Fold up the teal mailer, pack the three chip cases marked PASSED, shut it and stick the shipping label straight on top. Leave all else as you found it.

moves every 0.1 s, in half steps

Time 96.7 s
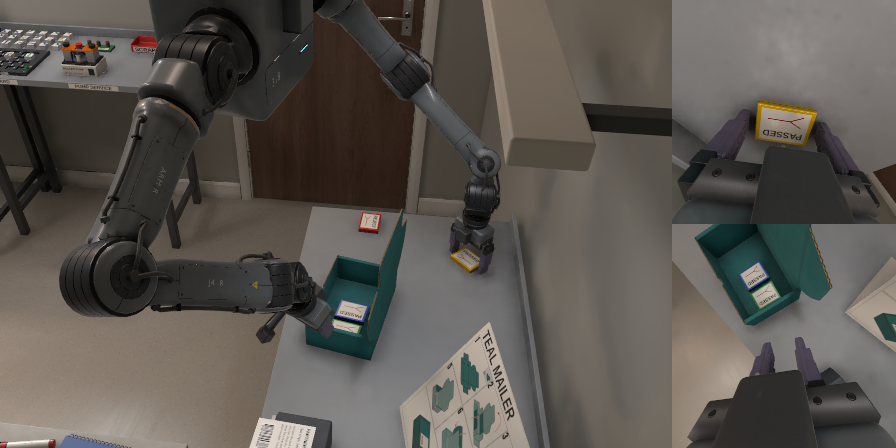C541 R491753457526591533579500439032e427650387 L587797553500600500440500580094e539681589

hold
L499500502500498500477
hold
L500500500500500500500
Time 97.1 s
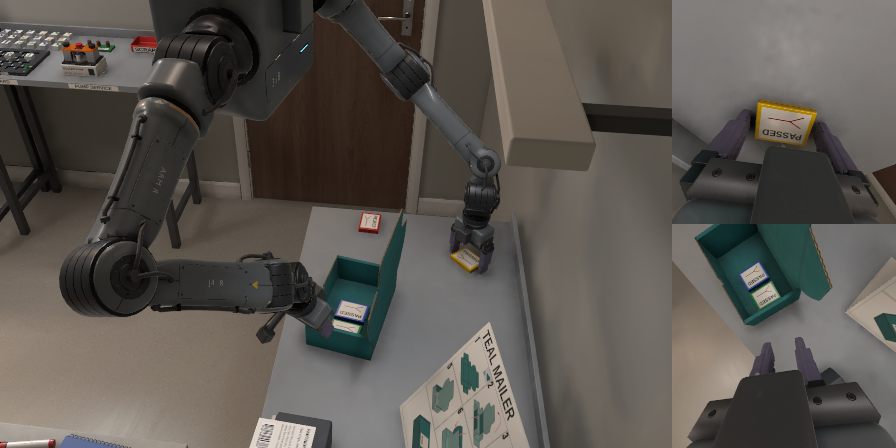C541 R491753457526591533579500439032e427650387 L587797553500600500439500580084e539681590

hold
hold
hold
L500498500
L500488500
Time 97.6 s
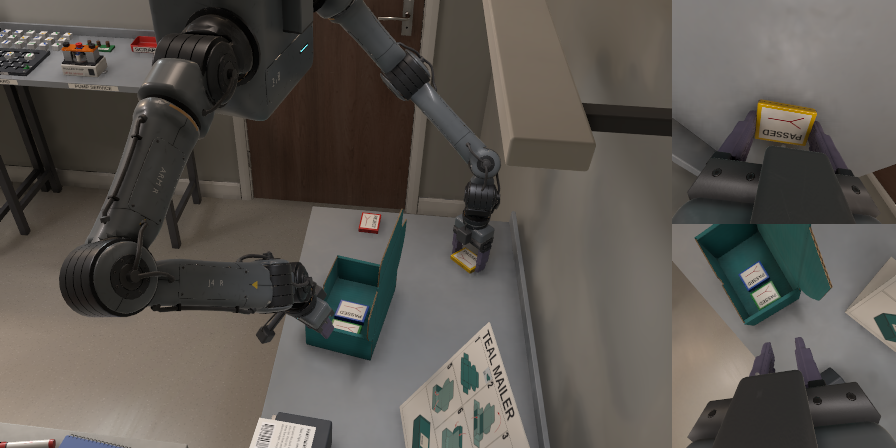C541 R491753456526591533579500439032e427650387 L587797553500600500440500580073e539681590

L500474500
L500452500
L499432502
L501430503
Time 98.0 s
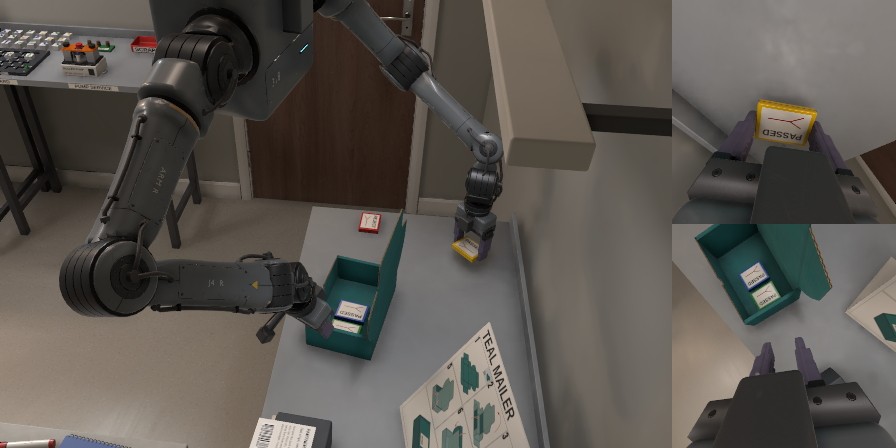C541 R491753457526591533579500439032e427650387 L587785553501600500440500580073e539679598

L500444500
L499468497
hold
hold
hold
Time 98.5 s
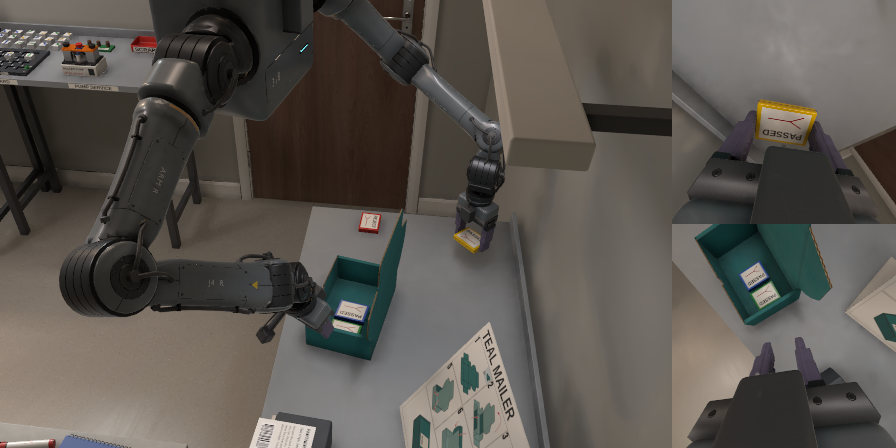C541 R491753457526591533579500439032e427650387 L587779553500600500440500580073e540677602

hold
hold
B495500500
B483499500
B469497500
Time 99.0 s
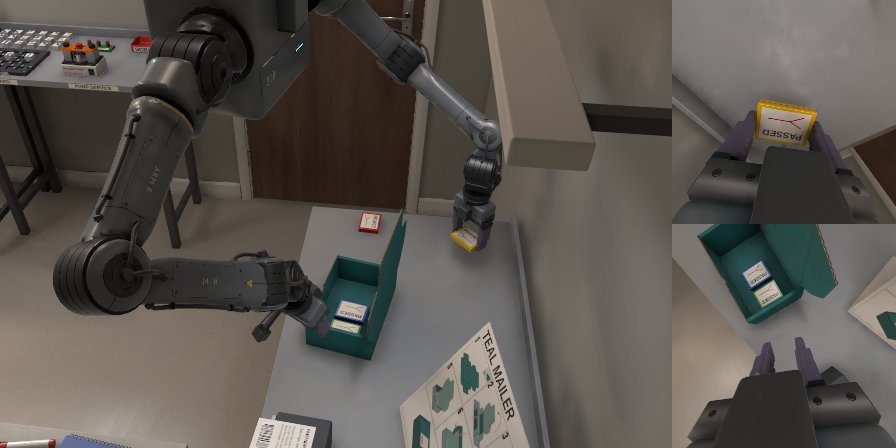C541 R487753458526591533579500439032e424650388 L583779554500600500440500580073e537677603

B462497500
L496502501 B467498500
B482499500
hold
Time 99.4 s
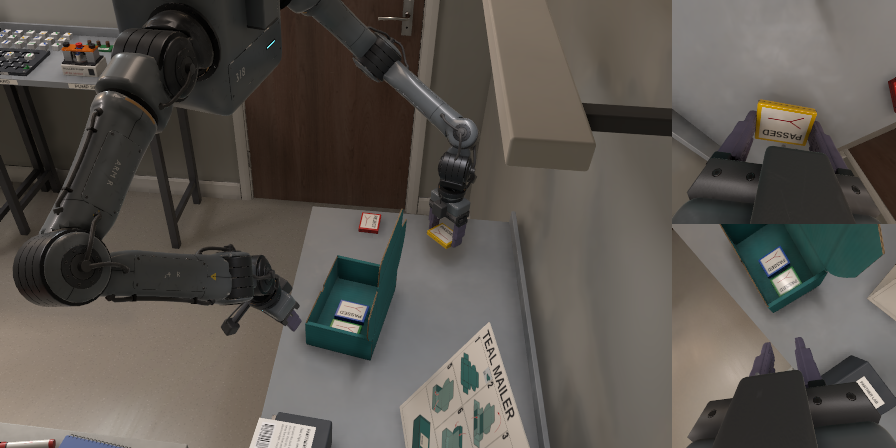C541 R475753461526591533579500439032e411650391 L570779558500600500440500580073e524677606

hold
hold
hold
hold
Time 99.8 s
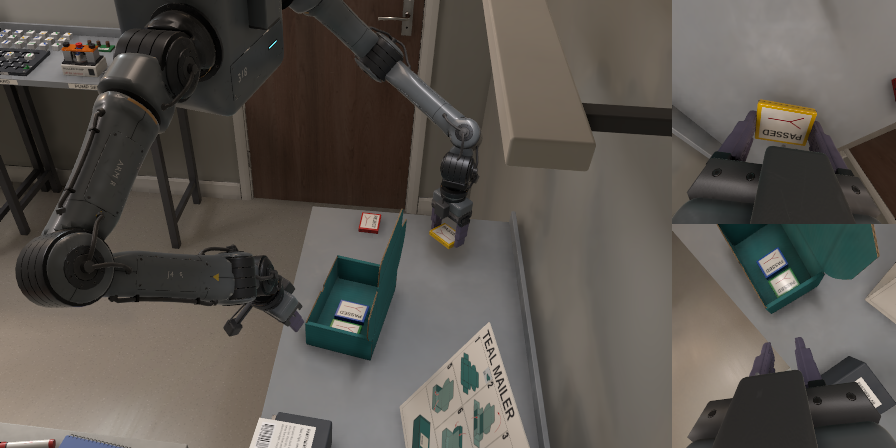C541 R476753461526591533579500439032e412650391 L571779557500600500440500580073e524677606

L478496507500496500500
L452492515500490500500
L418488528500484500500
L395482532500480500500
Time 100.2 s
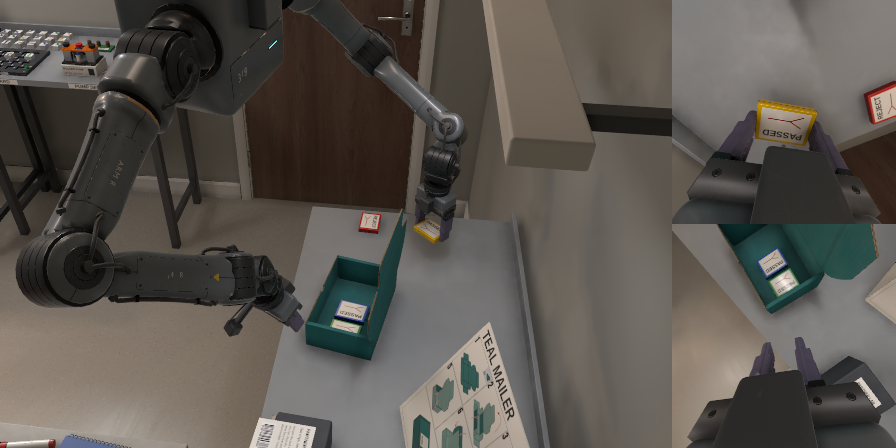C541 R476753461526591533579500439032e412650391 L558777561501600500433500574073e518678615

L385480537500478500500
R502498501500500500508 L383480535499478502500
R511492500505498498500 L390482522499478502500
R525482501510494495500 L399482502500478500500
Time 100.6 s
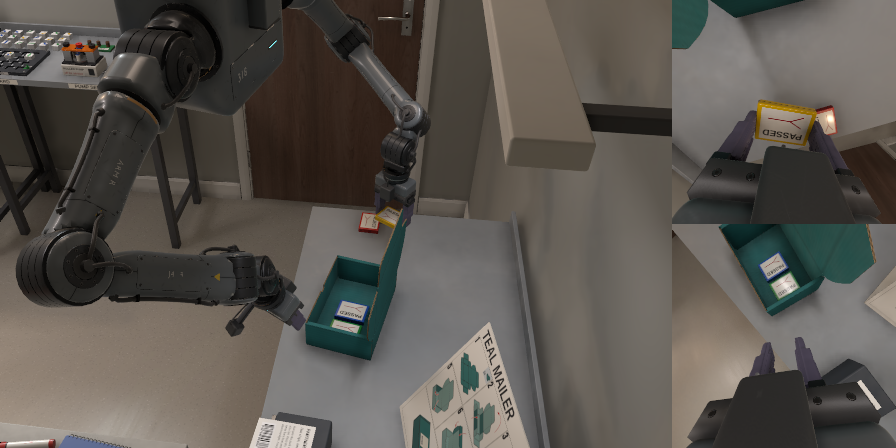C541 R478752461527589536580500440032e412650391 L533772568500600500421500561073e505677631

R542466500518488492500 L424486458500478500500
R558452504526484486500 L447490417499478502500
R569442504529482485500 L462492388499478502500
R572440507531480484500 L464494381500478500500
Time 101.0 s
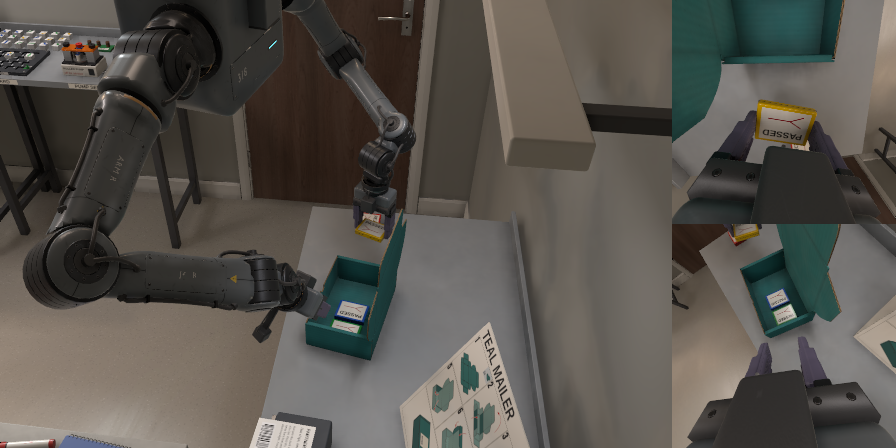C541 R491741462529578556587503450040e415648390 L521770549500600500412500547073e501684623

R576440508534480482500 L468494378500478500500
R575442506533480484500 L468500382500478500500
R573444509531480486500 L474516395500480500500
R573452516529482485500 L479538418500484500500
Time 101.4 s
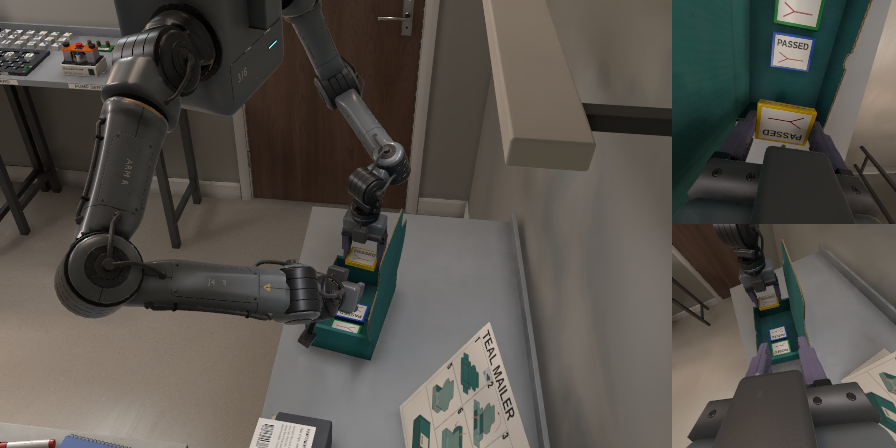C541 R507728463528558576594502465040e422652390 L515772524500600500405500532073e499694601

R566474524521488488500 L485572452
R559496530513492494500 L493596483500498500500
R545510529 L502588501
R528512523503498499500 L506564502
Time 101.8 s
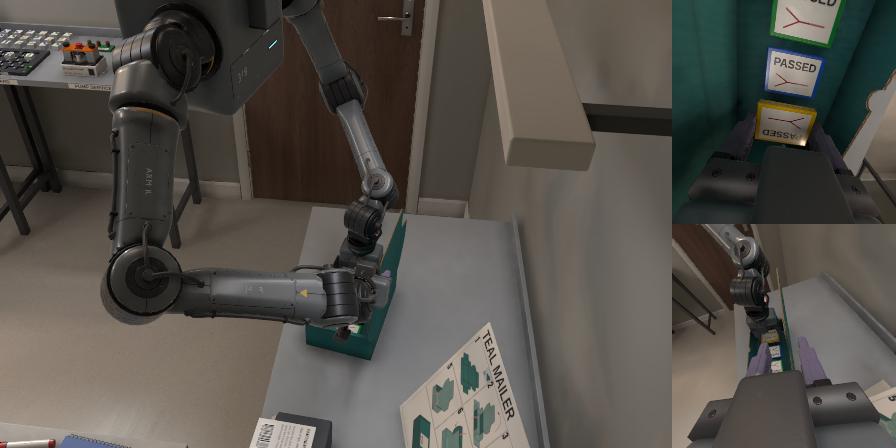C541 R519728469526550583595501470040e433660394 L514790520500600501405500530073e502694594

R511508510 L502544501
L499530502
L499518502
L501510503500500500514
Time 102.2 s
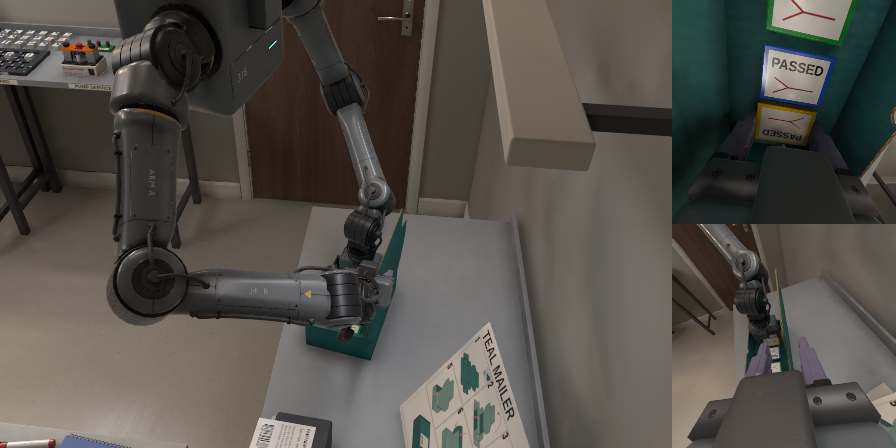C541 R519728470526550583595501470040e435661395 L514796520500600500405500530073e502694592

hold
hold
hold
hold
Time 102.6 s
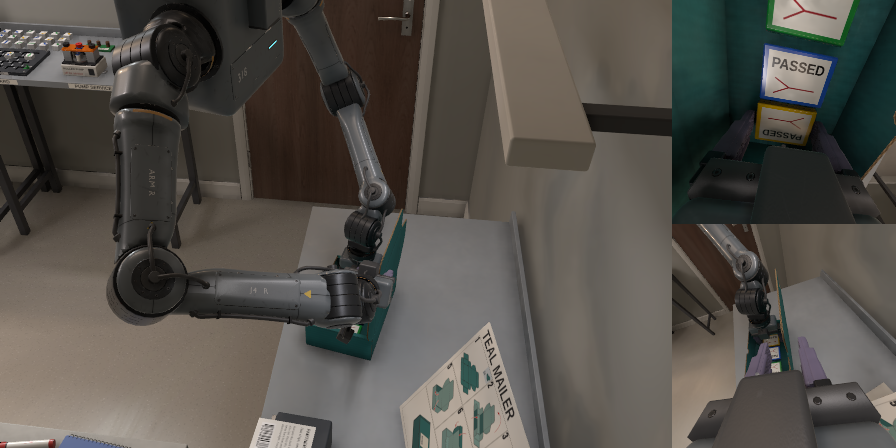C541 R519728470526550583595501470040e435661395 L514796520500600500405500530087e502694592

hold
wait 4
R502500501
L503500499
hold
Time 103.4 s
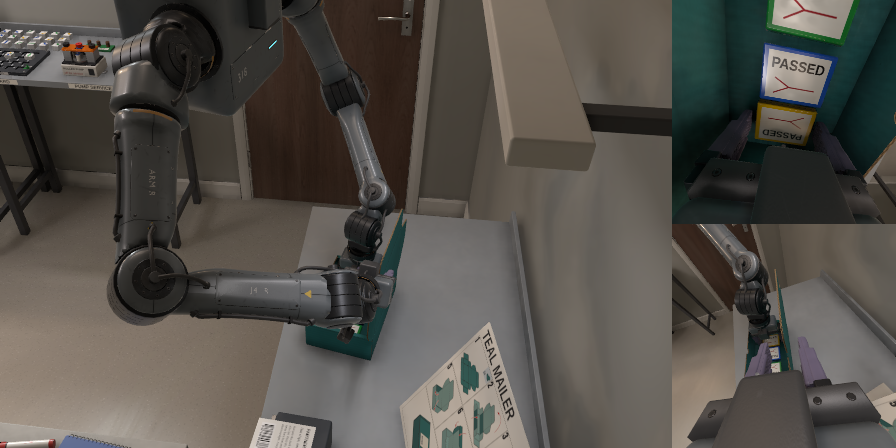C541 R520728470526550583595501470040e435661395 L514796520500600500405500530087e502694592

R501500498
hold
L500496500
L500478500
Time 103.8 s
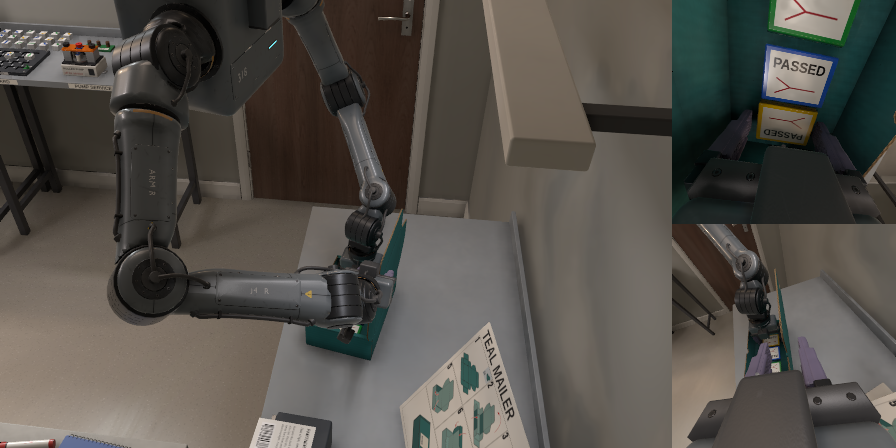C541 R520728470526550583595501470040e435661395 L514796520500600500405500530087e503694592

L497456501
L497426501
L499404502497500501460
L507398517493498502460
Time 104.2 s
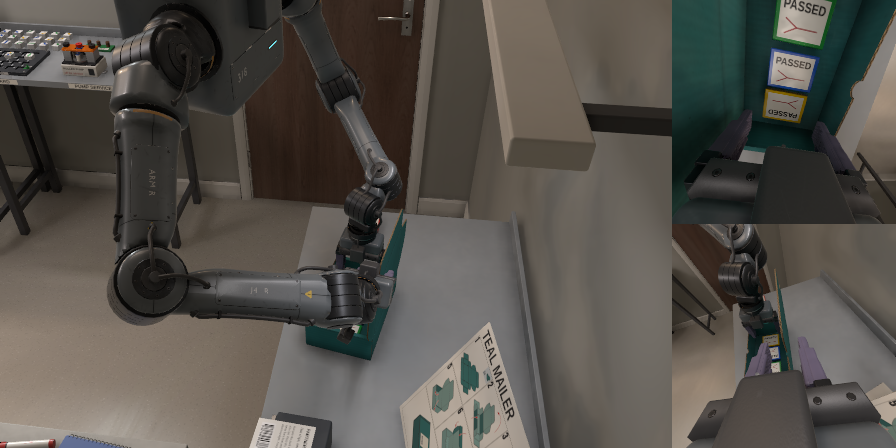C541 R520728470526550583595501470040e435661395 L514778521500600498405500530087e500694597

L509404539488500504460e484496550
L513416564480500508460e495478585
L521424582473500509474e517450623
L530430581471500511500e539424633
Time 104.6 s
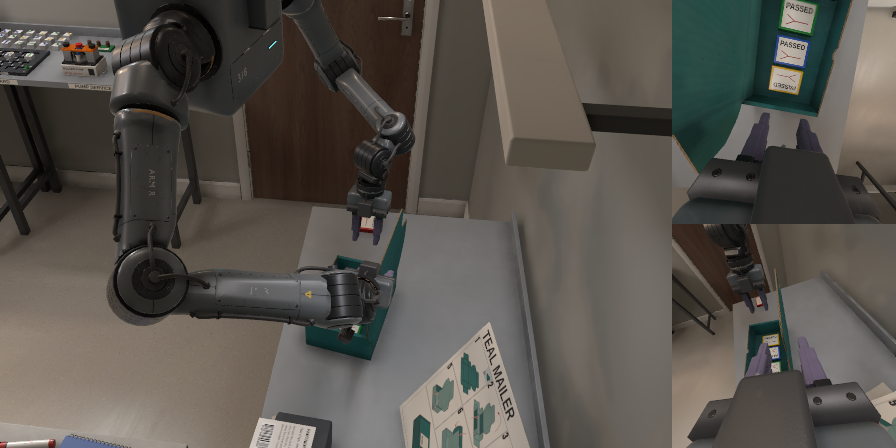C541 R520728470526550583595501470040e435661395 L518760535495598482405500530040e499689615

L546430568470500513500e533420614
L567430543470500513500
L580434525470500513500
L581444506471500509500
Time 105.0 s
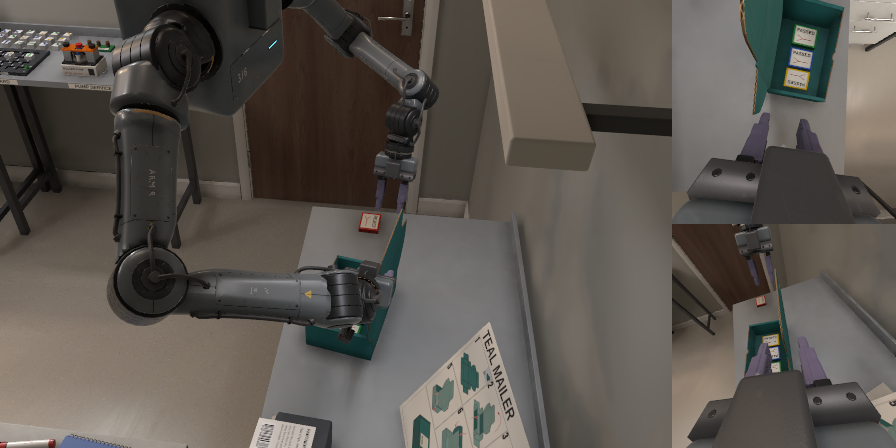C541 R520728470526550583595501470040e435661395 L533745544487591461405499530040e505675633

R501502503 L570458493476500506500
R503510516 L545482480485500505500
R508520531 L521504471
R510524538499502502500 L502526471
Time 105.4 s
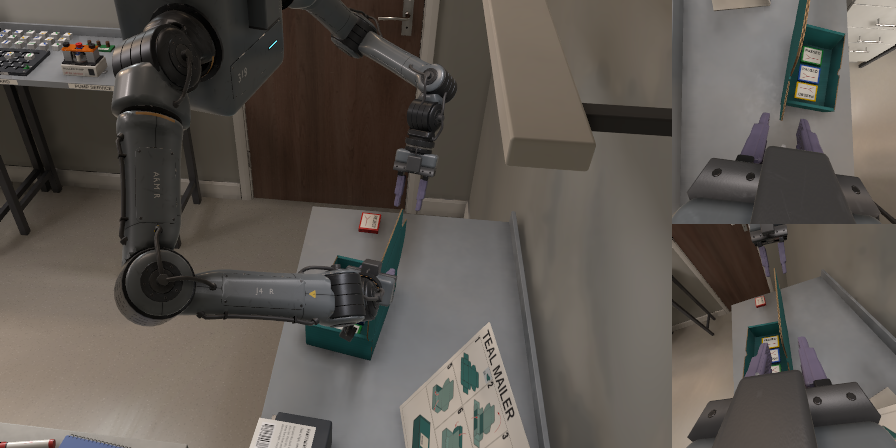C541 R521731474526550583595501470040e436664397 L541743539484587453405499530040e509674631

R511524540 L493542472500500500500
R510524538 L491548473
R509522533500500500460 L492546476500500500460
R505512521 L493528485
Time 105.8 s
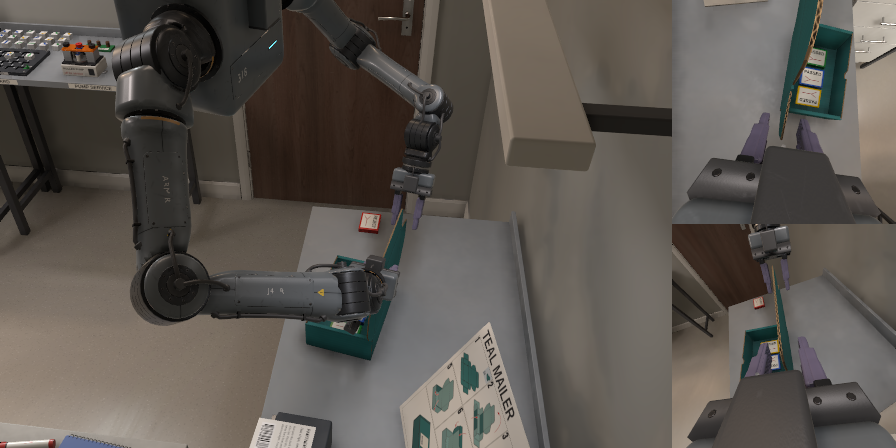C541 R523736482526550583595501470040e440669401 L539752534483586453405498530040e509679625

R501504509 L498510495
hold
hold
R501500498
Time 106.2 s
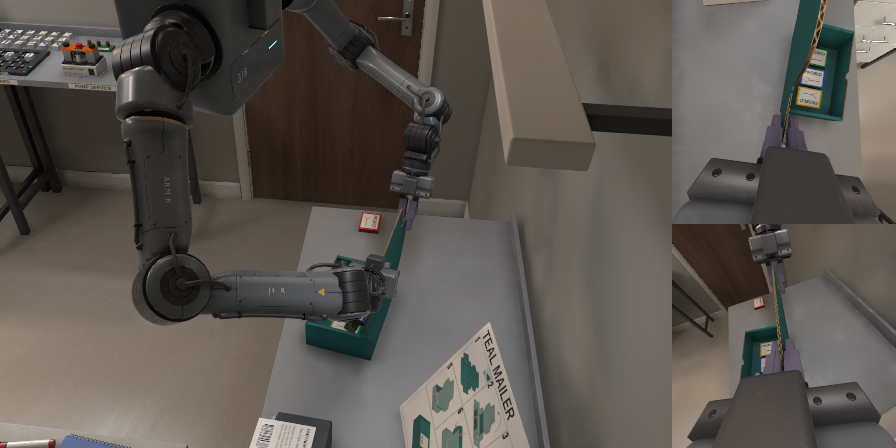C541 R523736483526550583595501469007e440670402 L539753534483586453405498530004e508679625

hold
hold
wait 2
R489500502492500476500 L496500501498500495500
R476502506484500450500 L490500503496500488500
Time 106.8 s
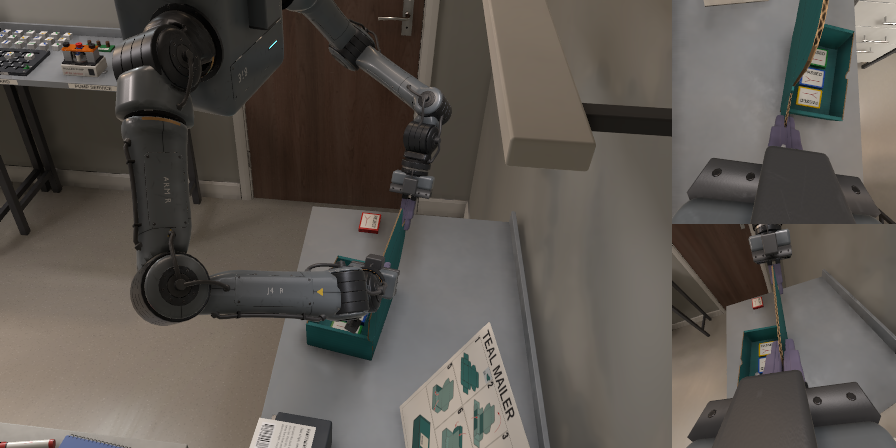C541 R523736483529550582595494470007e438670401 L539753533485586452405500530002e508679626

R462508512477502424500 L483502507495500485500
R459512513471500404500e409496499 L483500505495498485500
R466516511469500397500e427508514 L490500503
R478518507467502397500 L497500501498500499500
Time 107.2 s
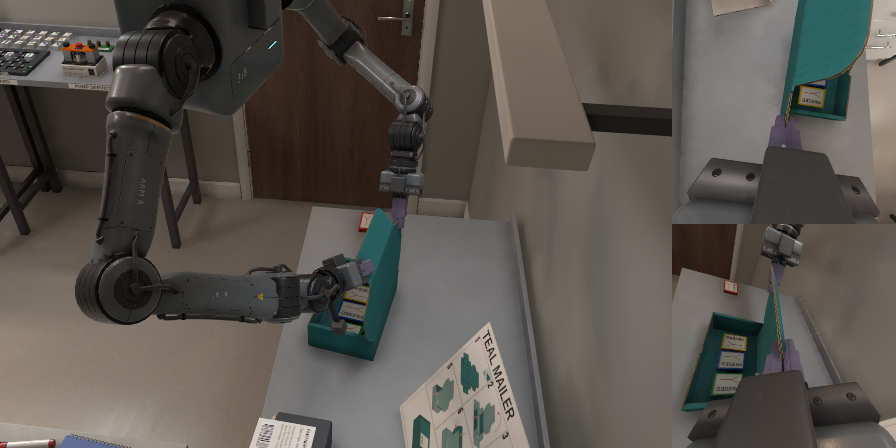C541 R515738485558536573570432477007e421669401 L536753534494586449405511530002e501678632

R488520504467502397500
R492522504466502399500 L500500500499500502500
R497524501468502401500
R502522501469502404500
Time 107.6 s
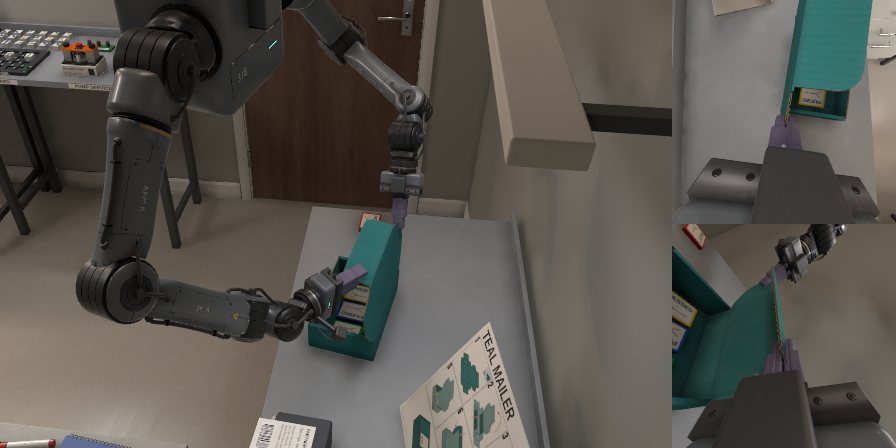C541 R513742486573501568502400498007e418680413 L536753534494586450405511530002e501678631

R504520499471502411500
R504516499476502425500
R504508499487502455500
R502500501497502490500
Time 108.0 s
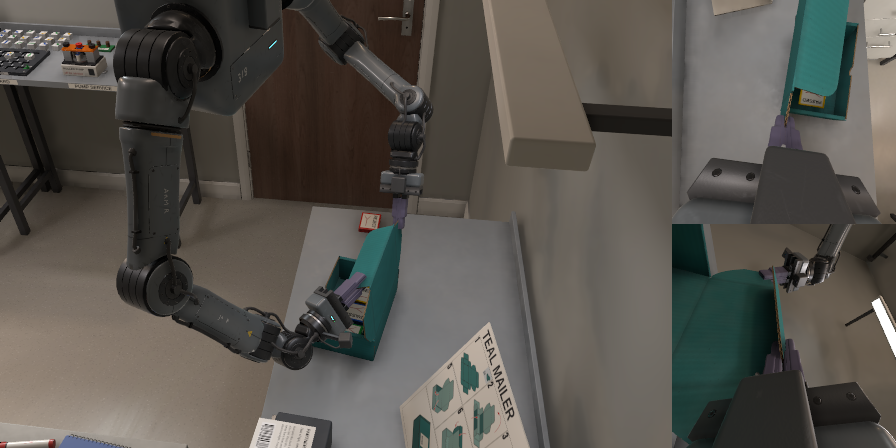C541 R514746486567474570452414514007e426690425 L536753534494586450405511530002e502678631

R498492499511502534500
R496486499522502569500
R496480499529500591500
R498478499531500596534
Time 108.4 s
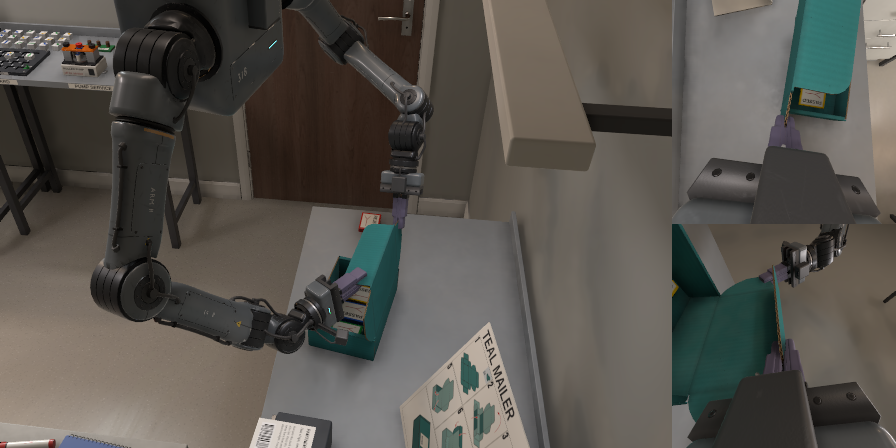C541 R513743486574497567494400502007e419682415 L536753535494586449405511530002e502678631

R503480499529500591500
R503482499525500579500
R501490498515500546500
R497498497505502517500
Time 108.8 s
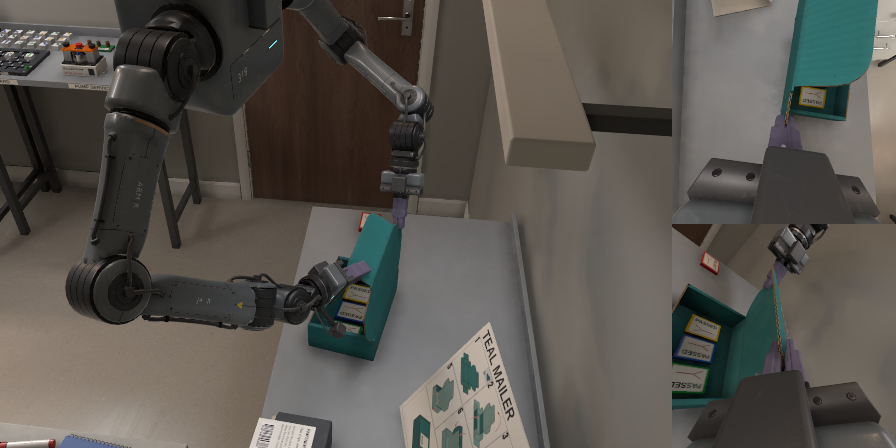C541 R514740485568525569547413485016e417672405 L536753534493586449405510530002e502678631

R492498487498504516500
R484494467495510532500
R473492439492516557500e493432449
R466494422489522579500
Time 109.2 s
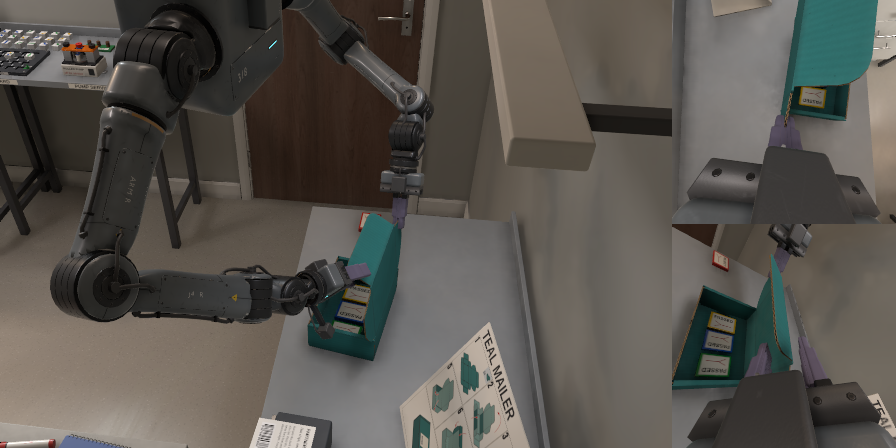C541 R510739478564545563567428483041e415664399 L536753535493586449405510530002e502678631

R480504414486524586500
R496518418486524586500
R517534442489522572500
R529546472491516554500
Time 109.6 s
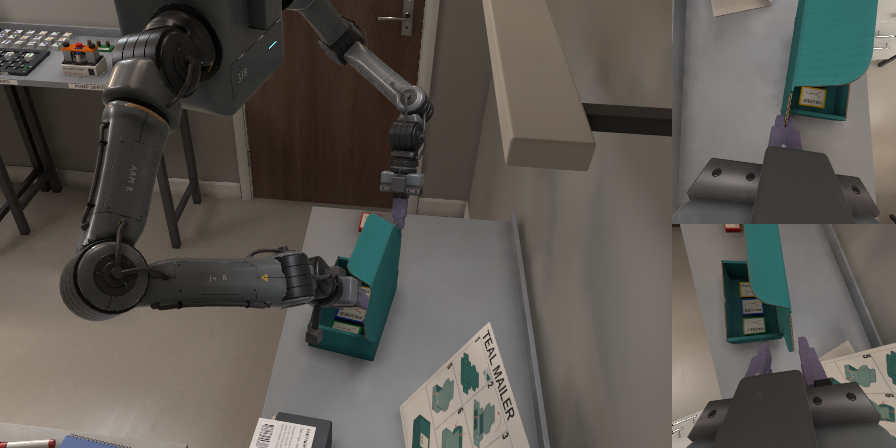C541 R509742461535581548593476472041e425658393 L536753534493586449405510530002e502679631

R530546506495508532500
R523538523
R513532524
R507526517499500502460
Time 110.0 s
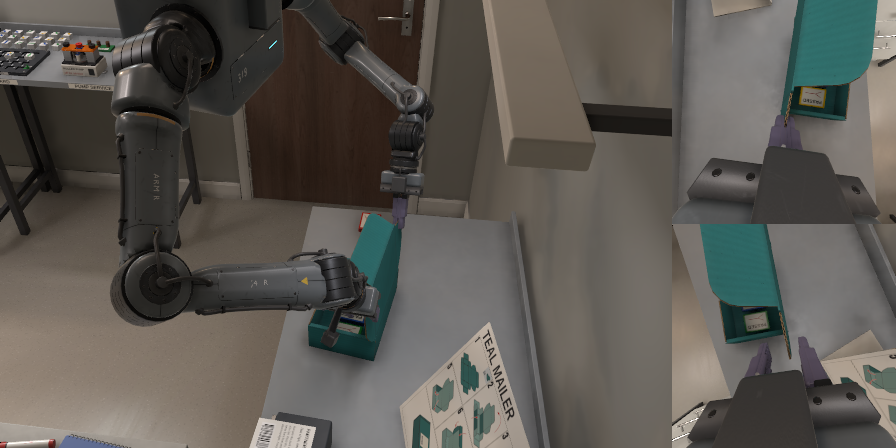C541 R514751464525586545595489469041e435666398 L536753534493586449405510530002e502679631

R504514508
R503504503
hold
hold
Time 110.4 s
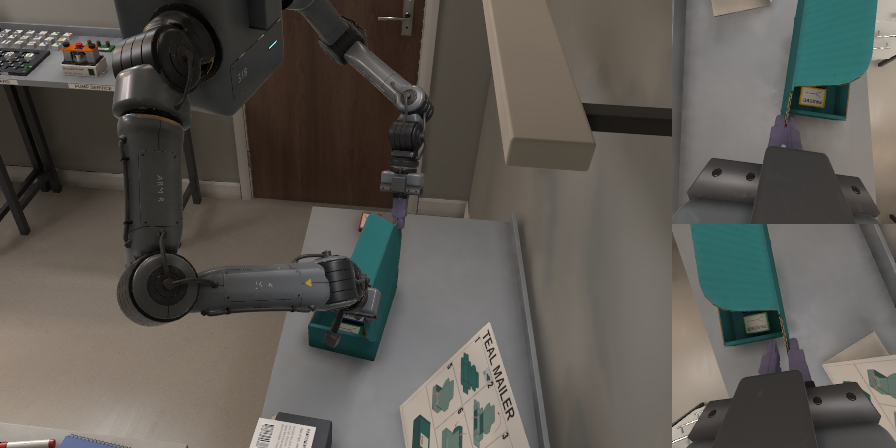C541 R514753465524586545595490469010e436668400 L536753534493586449405510530002e502679631

hold
hold
hold
R493500502503518499500 L495500502498480499500
